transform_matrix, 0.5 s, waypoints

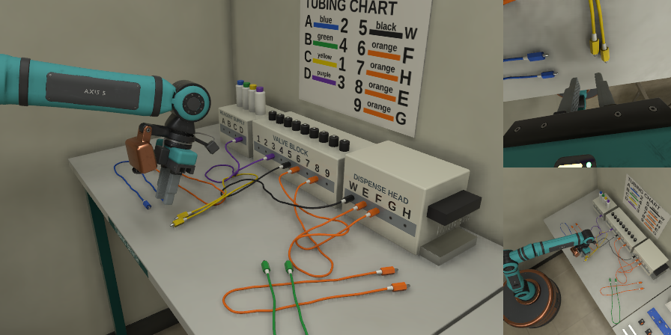R 646 -247 910, -37 3 -93, -9 -100 0, 27. Camera 196 -1045 1384, 61 68 -42, 73 -68 -3
matrix: 0.924 -0.089 -0.371 0.646 -0.083 -0.996 0.033 -0.247 -0.372 0.000 -0.928 0.910; gripper: 0.027

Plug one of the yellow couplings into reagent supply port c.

matrix: 0.896 -0.108 -0.430 0.683 -0.097 -0.994 0.048 -0.261 -0.432 -0.001 -0.902 0.892
